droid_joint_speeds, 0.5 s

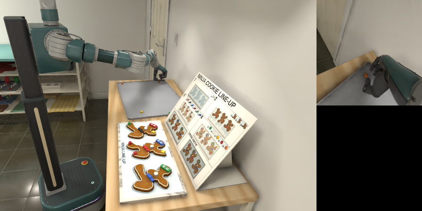R joints 76 19 -87 69 50 -58 52, 700 -1 22, -1 0 -100, 99 13 -1, 13, tips 17 27 106, 17 67 108, 6 43 74, -10 40 66, -21 39 60. Torso joints 687. Base. Camera -67 -1187 554, 48 74 -46, 85 -52 5

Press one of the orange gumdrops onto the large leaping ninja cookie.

[-0.06, -0.03, -0.01, -0.09, -0.03, 0.07, -0.02, 0.86, 0.000, 0.000, 0.000, 0.000, 0.000, 0.000, 0.000, 0.000, 0.000, 0.000, 0.000, 0.000, 0.000, 0.000, 0.000, 0.000, 0.000, 0.000, 0.000]
